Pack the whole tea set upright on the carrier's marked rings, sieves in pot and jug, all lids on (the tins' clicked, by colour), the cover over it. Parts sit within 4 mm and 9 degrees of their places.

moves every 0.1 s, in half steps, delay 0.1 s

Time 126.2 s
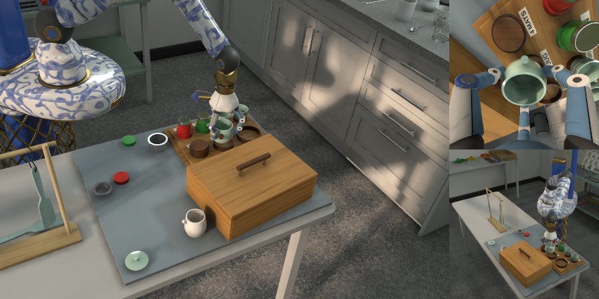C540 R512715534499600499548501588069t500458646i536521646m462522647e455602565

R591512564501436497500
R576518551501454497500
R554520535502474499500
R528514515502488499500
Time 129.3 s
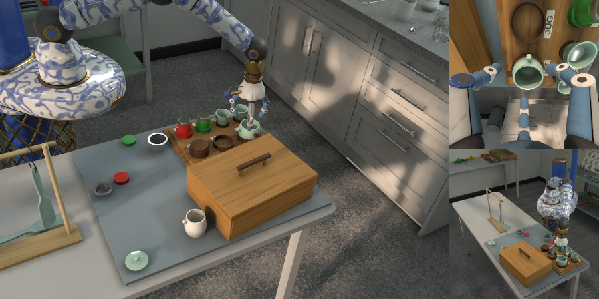C540 R532711545501600499502501600082t500451646i542525646m457525647e461613564

R461458402500518500500
R459464399500520500500
R459472399499522503500
R458476394499522503500
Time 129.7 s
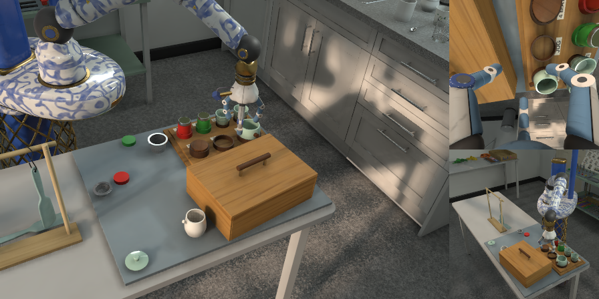C540 R524702524501600499515500599082t500451646i542525646m457524647e457604557

R459480396500524500500t500501500e490486457
R456482395500524500500e492492456
R456488395500524500500e494498452
R458492394498524501500
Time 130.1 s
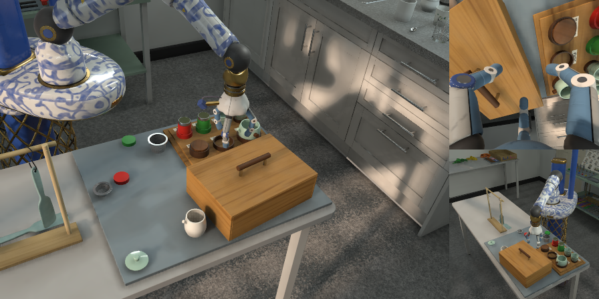C540 R513698499500600500534500594082t500451646i542525646m457524647e454600544

R458496394498526501500
R457498393500526500500
R458504394500524500500
R458512394500524500500
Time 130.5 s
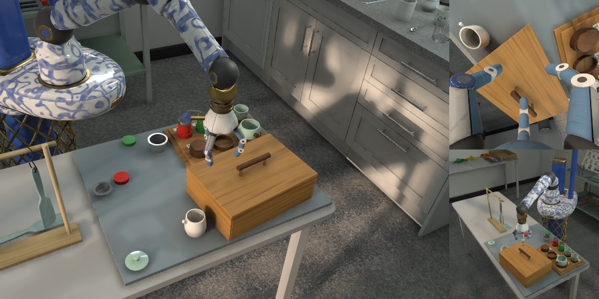C540 R505697479500600500549500587082t500451646i542525646m457524647e453601535

R457522397500524500500e495538439
R459530399500522500500
R463548405497520499500
R466562415497518499500
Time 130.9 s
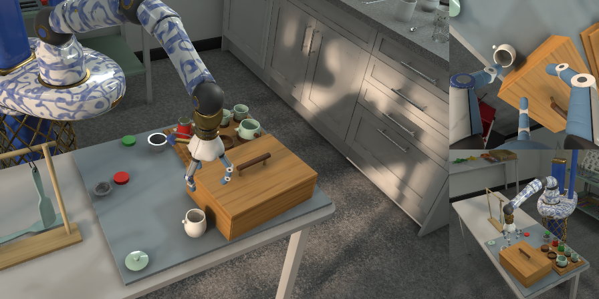C540 R497703458499600500563500578082t500451646i542525646m457524647e452609521

R478572441499514498500
R487572463500510500500
R495552484500506500500
R499528494
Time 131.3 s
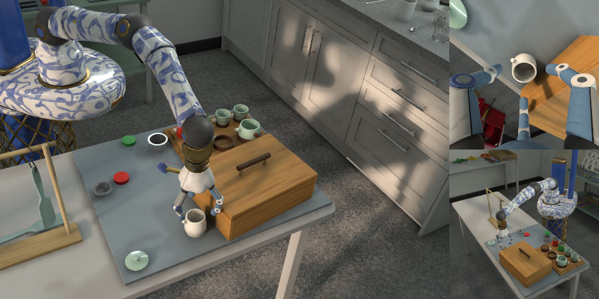C540 R492719446499600500570500571082t500451646i542525646m457524647e450624509

R500510500
hold
hold
hold
hold
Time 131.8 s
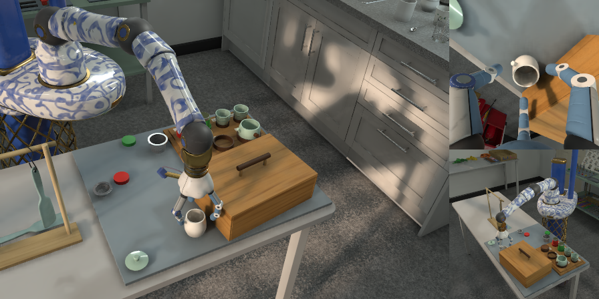C540 R492720446500600500570500571082t500451646i542525646m457524647e450625509

R500518500i499500500m501500500
R500536500t500505500i494496500m506497500
R500548500t500502500i498499500m502499500
R500548500t500503500i496498500m504498500
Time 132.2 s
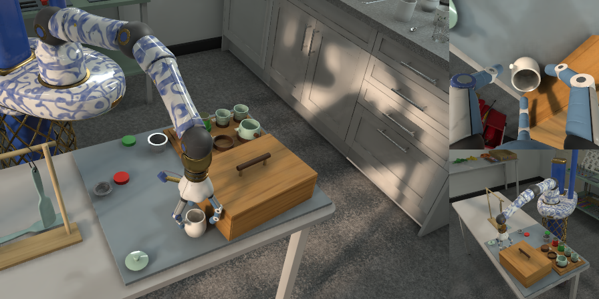C540 R492725446499600500570500571076t500454646i540523646m460523647e450627508

R498534501t500510499i489493499m512494498
R500516500t500501500i500500501m501500500
hold
R500500500
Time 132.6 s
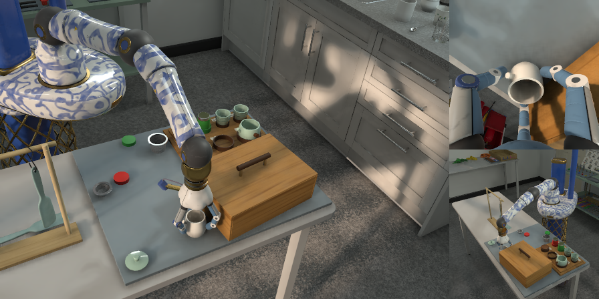C540 R492731447499600500570500571066t500458646i535520647m465520646e450632507

hold
hold
Rt500503500i497498499m503498500
Rt500505500i495497499m504497500
Rm504497500
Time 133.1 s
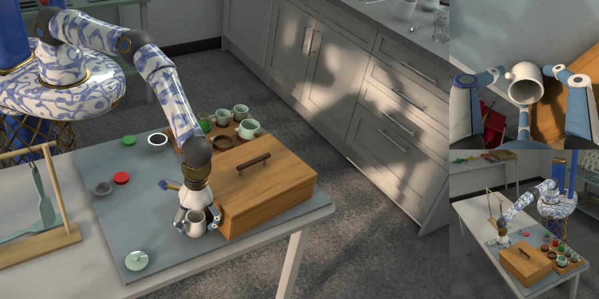C540 R492731447500600500570500571070t500457646i537522647m463522647e451632507

Rt500505500i496498500m504497500
Rt500505500i496498500m505498500
Rt500505500i496498500m505498500
Rt500505500i501500500m501500500
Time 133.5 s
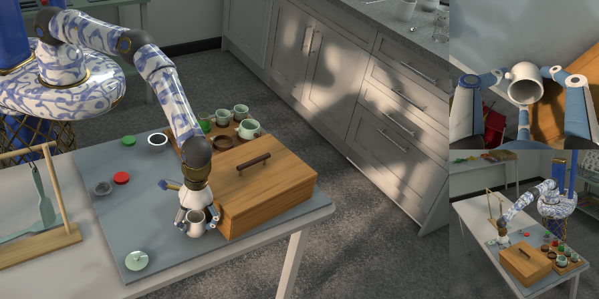C540 R492731447500600500570500571059t500463646i533519646m467519647e450632507

Rt500505500
Rt500503499i495497499m506497498
Rt500506498i487493497m513492496
Rt500511496i480489494m518489494
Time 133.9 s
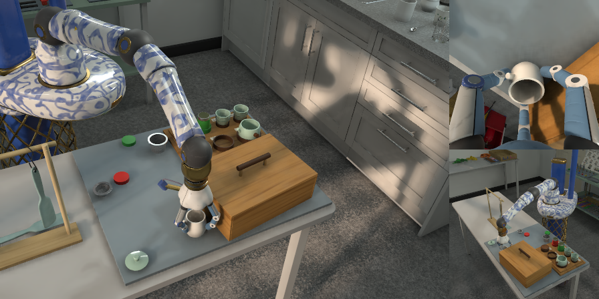C540 R492731447500600500570500571056t500466646i533519646m468519647e450632507

Rt500512496m518490494
R500496500i482491494
R498476501m518492494e503482512
R499450503
R499422510i482491494
